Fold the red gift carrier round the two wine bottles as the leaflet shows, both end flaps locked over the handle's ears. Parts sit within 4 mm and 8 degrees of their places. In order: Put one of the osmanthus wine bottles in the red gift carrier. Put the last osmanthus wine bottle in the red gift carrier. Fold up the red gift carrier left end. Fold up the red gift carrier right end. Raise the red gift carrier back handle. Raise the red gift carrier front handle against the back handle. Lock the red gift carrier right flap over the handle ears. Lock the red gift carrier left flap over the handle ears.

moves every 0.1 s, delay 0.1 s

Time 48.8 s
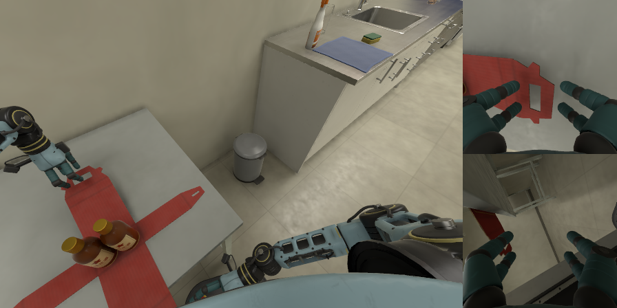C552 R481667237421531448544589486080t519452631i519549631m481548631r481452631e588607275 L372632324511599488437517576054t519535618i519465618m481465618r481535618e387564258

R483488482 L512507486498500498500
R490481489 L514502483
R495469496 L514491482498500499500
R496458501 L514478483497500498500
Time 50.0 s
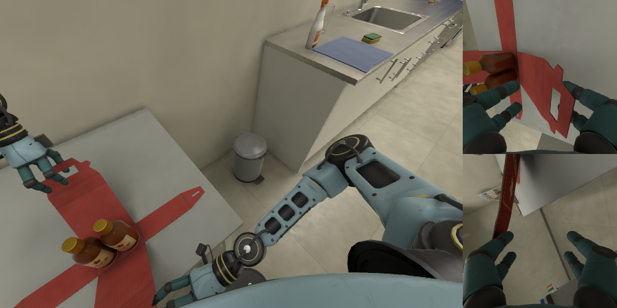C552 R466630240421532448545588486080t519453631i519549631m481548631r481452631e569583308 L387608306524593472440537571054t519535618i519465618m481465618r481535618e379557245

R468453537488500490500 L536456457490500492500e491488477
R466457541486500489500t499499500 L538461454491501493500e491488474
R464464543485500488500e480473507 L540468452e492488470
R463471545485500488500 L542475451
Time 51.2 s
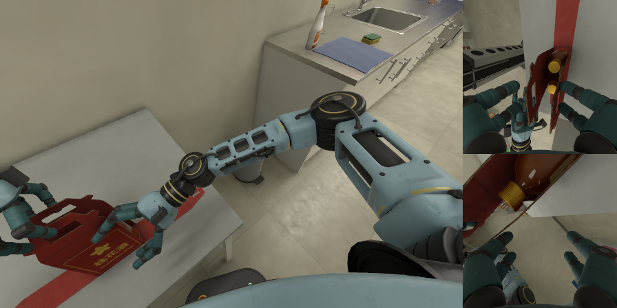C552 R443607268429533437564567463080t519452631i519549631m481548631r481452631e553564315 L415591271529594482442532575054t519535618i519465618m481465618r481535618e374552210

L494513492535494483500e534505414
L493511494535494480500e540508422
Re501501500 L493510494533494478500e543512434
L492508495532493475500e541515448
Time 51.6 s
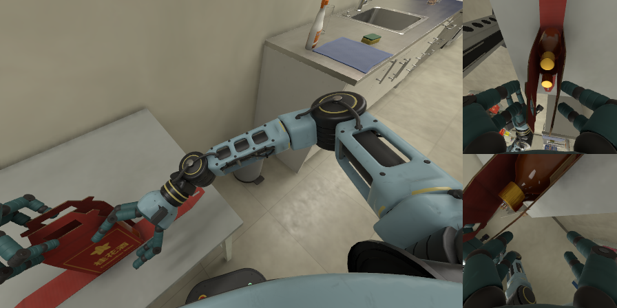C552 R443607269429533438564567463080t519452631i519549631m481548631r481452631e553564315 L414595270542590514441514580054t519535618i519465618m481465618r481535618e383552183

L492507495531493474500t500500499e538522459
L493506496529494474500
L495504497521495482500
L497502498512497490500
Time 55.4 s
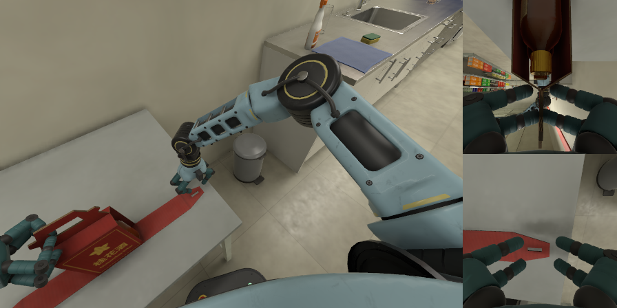C552 R468644323492599493577511563040t518472612i519528612m481528612r481472612e532546312 L413605272566550556436499577019t519520608i519484606m481494602r481508604e394561169

hold
R497501501500500500500 L497501501500500500500
hold
R497500500
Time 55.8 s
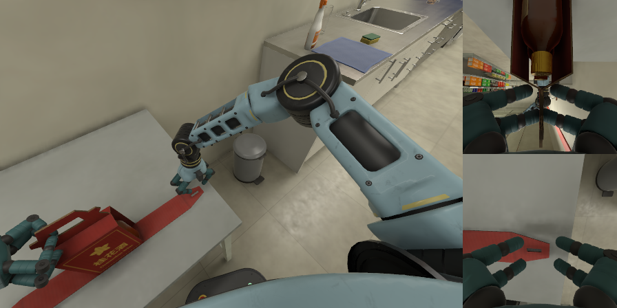C552 R468645323492599493577511563040t518472612i519528612m481528612r481472612e532546313 L413605272566551556436499577020t519520608i519484606m481494603r481509604e393561169

hold
hold
L500503499
L500502499
L500501499t500492495i500512492m500508494r500491493
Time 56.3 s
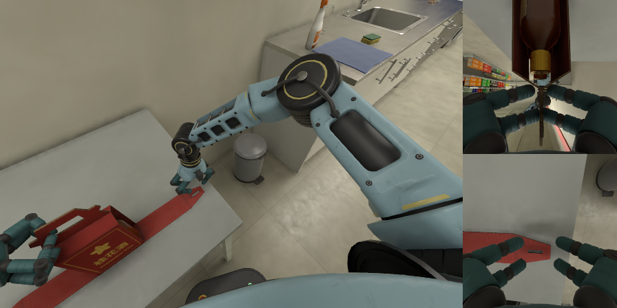C552 R468645323492599493577511563040t518472612i519528612m481528612r481472612e533546312 L414604272566551555436499577013t519516607i519487606m481494604r481509605e395560168

L501500499
L501499499
L501498499
Lt500494495i500510493m500508493r500490491
L501499500500500499500
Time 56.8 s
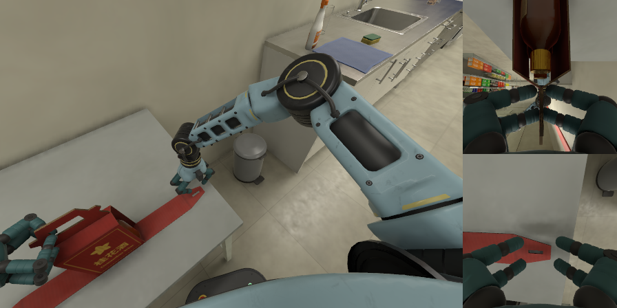C552 R468645323492599493577511563040t518472612i519528612m481528612r481472612e534546312 L414604271566551555436499577009t519514606i519489605m481494605r481509606e396560168

L501501500500500498500
L502503500i500508495m500509492
L502505500t500496496i500506496m500508493r500491492
L502507501t500495496i500508495m500509492r500490491
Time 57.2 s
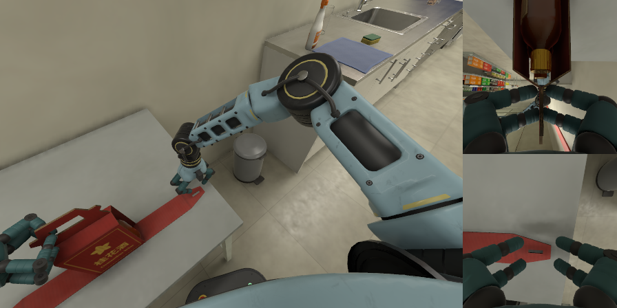C552 R468645323492599493577511563040t518472612i519528612m481528612r481472612e534546312 L414604272566550556436500577009t519514606i519489605m481494605r481509606e395560168

L502508501
L502509501i500509494m500508494r500491492
L502510501
hold
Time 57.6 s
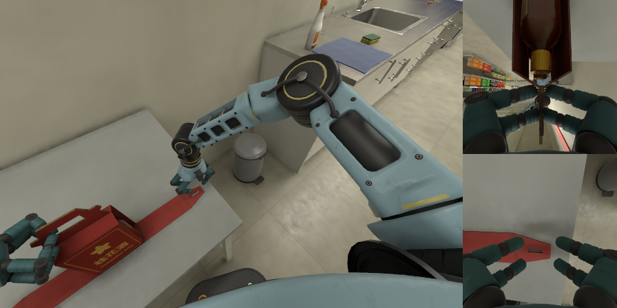C552 R468645323492599493577511563040t518472612i519528612m481528612r481472612e533546313 L413604272566551556436500577009t518515606i519489605m481494605r481509606e394560169

hold
hold
L502506501501501498500
hold
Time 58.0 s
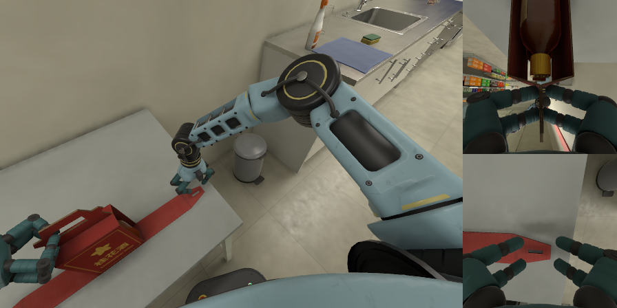C552 R468645323492599493577511563040t518472612i519528612m481528612r481472612e534546312 L414605272566551555436500577006t518514606i519492603m481494605r481509606e394560169

Lt500495496i500505497m500508493
hold
hold
L503504500
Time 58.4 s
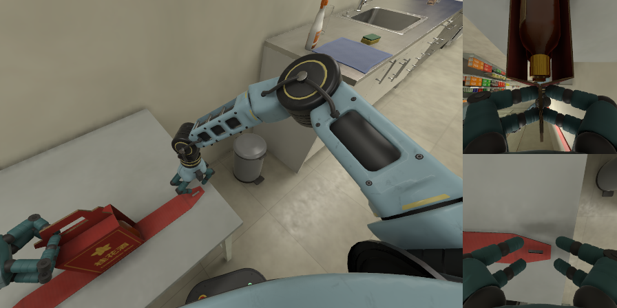C552 R468645323492599493577511563040t518472612i519528612m481528612r481472612e534546313 L414606272566551555436499577005t518514606i519492603m481494605r481509606e394560169

L503506500
L503507500
L504508500
L504508500
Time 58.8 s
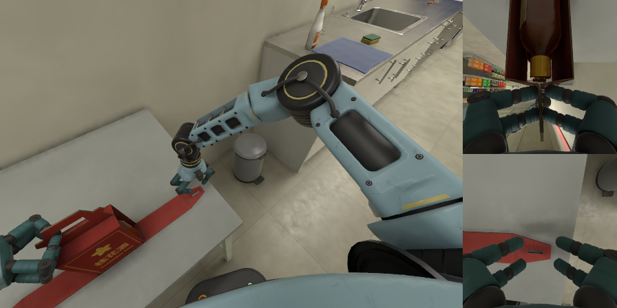C552 R468645323492599493577511563040t518472612i519528612m481528612r481472612e534546313 L414606272566550555436499577005t518513606i519492603m481494605r481509606e394560169

L504508500
hold
L503506500
hold
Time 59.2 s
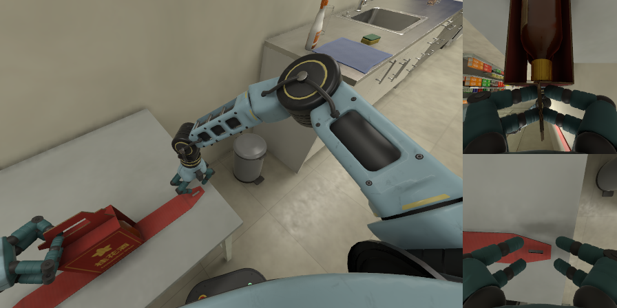C552 R468645323492599493577511563040t518472612i519528612m481528612r481472612e534546313 L414607272566550556436499577004t518513606i519492603m481494605r481509606e395560169

L503505501
hold
hold
hold
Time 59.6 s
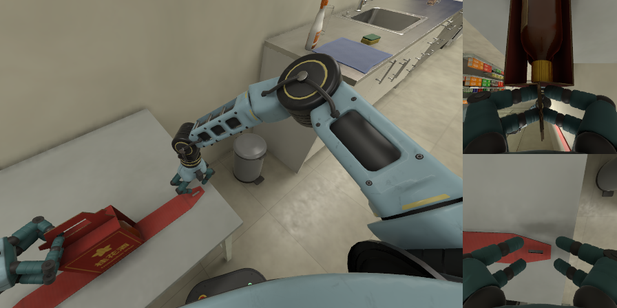C552 R468645323492599493577511563040t518472612i519528612m481528612r481472612e534546313 L414608272566550556436499577004t518512606i519492603m481494605r481509606e394560169

hold
R500508499e498510501 L503504501501500499500
R499515498e499516501 L502503501
R499518497e498519501 L502503501502500500500
R499516498 L502503502503501501500
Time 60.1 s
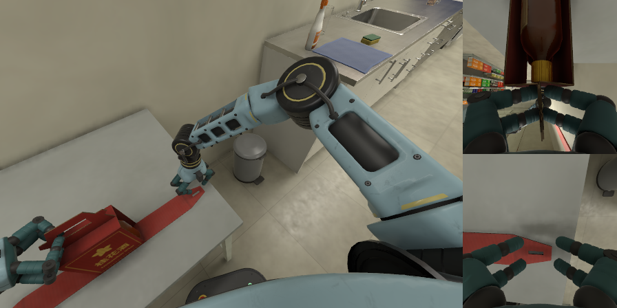C552 R468647323492599493577511563040t518472612i519528612m481528612r481472612e534548313 L414608272566550556436498577004t518512606i519492603m481494605r481509606e395560169

R498510497 L502503501503501501500
R497505496 L502503501503501501500
R496501495
R496500495
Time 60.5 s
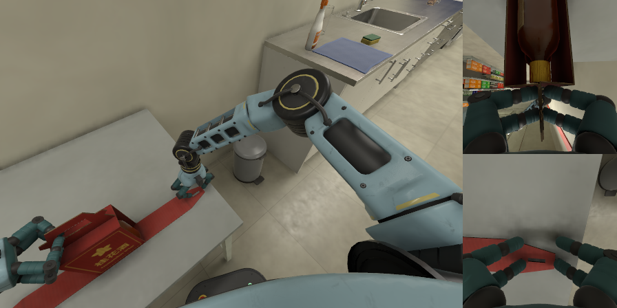C552 R467651322492599493577511563040t518472612i519528612m481528612r481472612e533552313 L414608272565550557436496577003t518512606i519492602m481494605r481509606e395561169

R497498497 Lm500508493
R498497498 Li500504498
R498494498
R498490497
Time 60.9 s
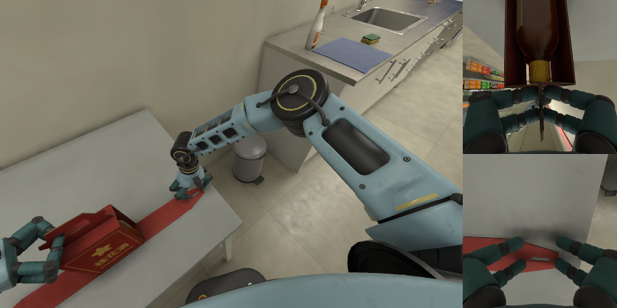C552 R466651321492599493577510563040t518472612i519528612m481529613r481472612e532552312 L414608272565550557436495577002t518512606i519493602m481495605r481509606e395561168

R497485497
R496481496m500497498
R494479495
R492479493m500496496
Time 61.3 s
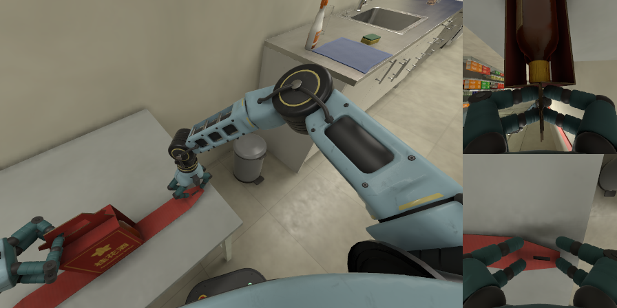C552 R466647320492599493577510564040t518472612i519528612m481531615r481472612e532550312 L414608272565550557436495577002t518512606i519493602m481495605r481509606e395561168

R490480491m500495495
R490482491m500495495
R491487492
R495494495m500497497
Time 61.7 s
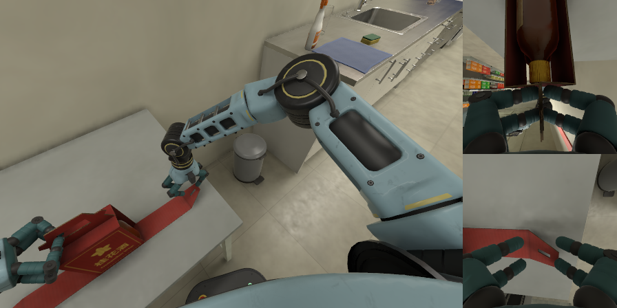C552 R463640319492599493577510564040t518472612i519528612m481528612r481472612e532546312 L414608272565550557436495577002t518512606i519493602m481495605r481509606e395561168

R502503501499500501500
R510511507498500502500m500499500
R515517511496501504500m500501501
R517521513495501507500m500501502
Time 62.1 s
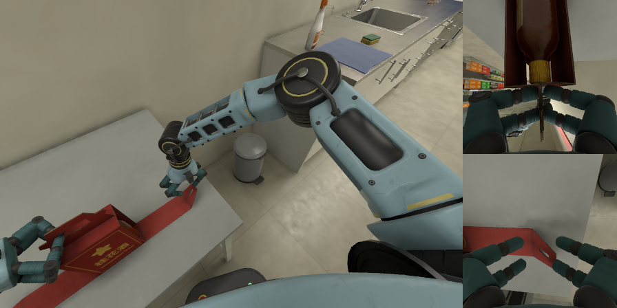C552 R463639318492599493576511564040t518472612i519528612m481525609r481472612e532546312 L414608272565550557436494577002t518512606i519493602m481495605r481509606e395561169

R515523511493500509500m500502502
R511523508493500509500m500502502
R507517505494500507500
hold
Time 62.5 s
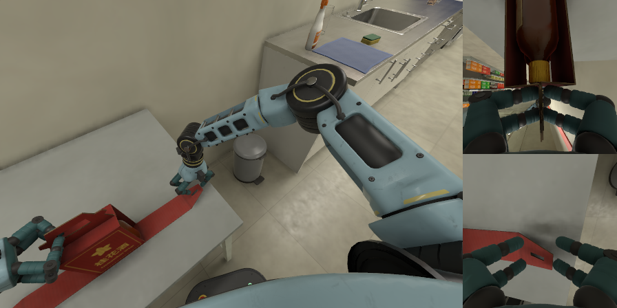C552 R467646322484598486575521562040t518472612i519528612m481527611r481472612e540552314 L414608272565550557436495577002t518512606i519493602m481495605r481509606e395561168

R502504501
hold
hold
hold
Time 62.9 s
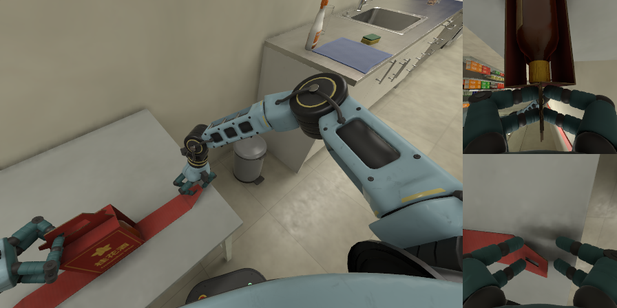C552 R468649323480597483575526561040t518472612i519528612m481528612r481472612e542555315 L414608272565550557436495577002t518512606i519493602m481495605r481509606e395561168

R500499495 L502502500
R499499490 L502501500
R496497487
R494496486 L502500500
R491491487
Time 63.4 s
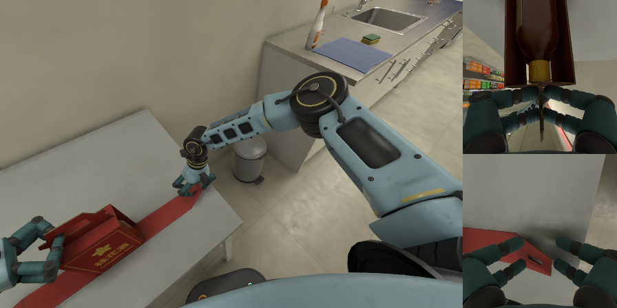C552 R468649321480597483575526561040t518472612i519528612m481528612r481472612e541555315 L414608272565550557436495577002t518512606i519493602m481495605r481509606e395561168

R489485487
R488477487498500503500
R488469486495500507500
R488460484491500511500e518488503
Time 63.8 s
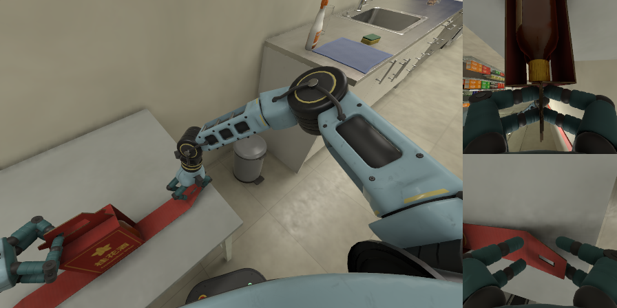C552 R464645316480596483575526561040t518472612i519528612m481528612r481472612e540552314 L414608272565550557436495577002t518512606i519494602m481495605r481509606e396561168

R488451482488500515500
R484446479485500517500
R480443477484500518500
R476444474484500519500
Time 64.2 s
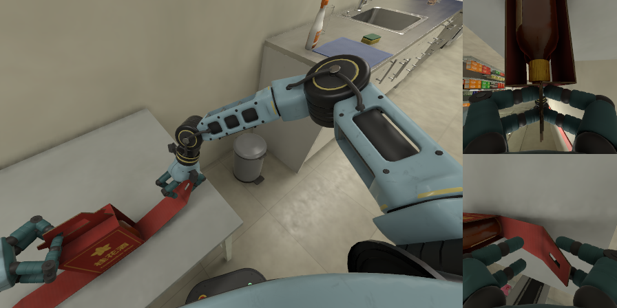C552 R460632312469592475571540558040t518472612i519528612m481528612r481472612e547548316 L414607272565550557436494577002t518512606i519494602m481495605r481509606e396561168

R474447473484499519500
R471451472483499520500
R470457473483500520500
R468462472483500521500
